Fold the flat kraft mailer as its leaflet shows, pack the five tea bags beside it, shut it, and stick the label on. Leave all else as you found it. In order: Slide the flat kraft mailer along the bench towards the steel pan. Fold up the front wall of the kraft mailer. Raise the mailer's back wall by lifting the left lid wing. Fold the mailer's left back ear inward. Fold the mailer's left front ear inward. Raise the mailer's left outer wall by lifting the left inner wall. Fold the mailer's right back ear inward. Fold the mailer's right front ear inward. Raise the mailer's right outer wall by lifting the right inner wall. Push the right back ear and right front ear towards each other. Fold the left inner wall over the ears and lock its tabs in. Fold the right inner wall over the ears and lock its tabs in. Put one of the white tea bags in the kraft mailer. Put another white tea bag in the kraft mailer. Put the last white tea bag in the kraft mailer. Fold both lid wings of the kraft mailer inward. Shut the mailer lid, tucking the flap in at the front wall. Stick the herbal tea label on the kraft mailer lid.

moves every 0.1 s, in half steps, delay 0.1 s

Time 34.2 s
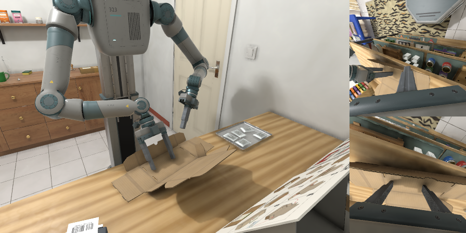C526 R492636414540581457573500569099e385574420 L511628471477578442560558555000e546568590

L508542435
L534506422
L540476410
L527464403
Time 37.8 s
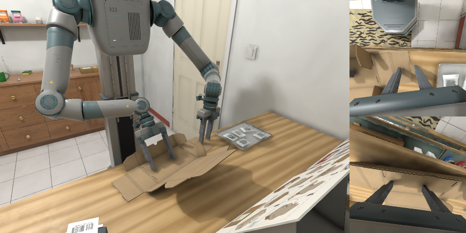C526 R492636414540581457573500569099e385575420 L541637460494600493572509568045e557568546

L498518493
L490510485
L481510476
L480508475
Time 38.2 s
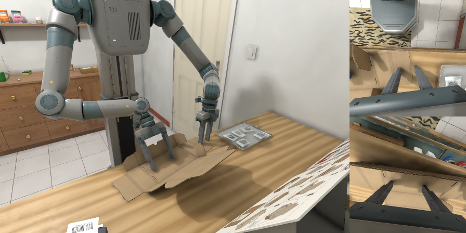C526 R492636414540581457573500569099e385574420 L541638460495600494572508569046e556569545

L483506478
L488494486497500503500
L493480490
L490466487
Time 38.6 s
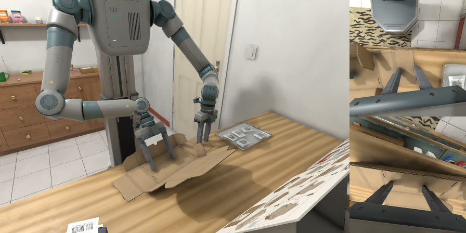C526 R492636414540581457573500569099e385574420 L539637458495600494572508569046e555569543

L487460485
L481462479
L477464475
L473470471
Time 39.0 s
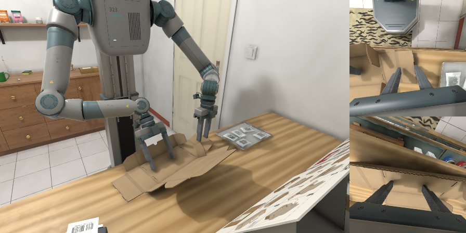C526 R492636414540581457573500569099e385574420 L538630457495600494572508569046e556568541

L468474466
L466482464
L464492462496500501500
L471510469491500492500e490510502
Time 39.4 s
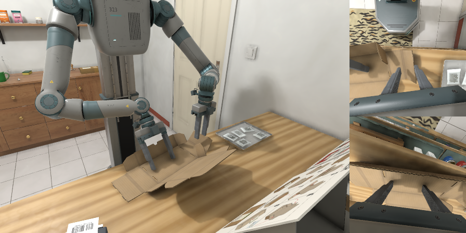C526 R492636414540581457573500569099e385574420 L534625453496600494572507569046e556568536

L483530480486500478500
L491544489480500469500
L494552492477500466500
L490550487478500479500
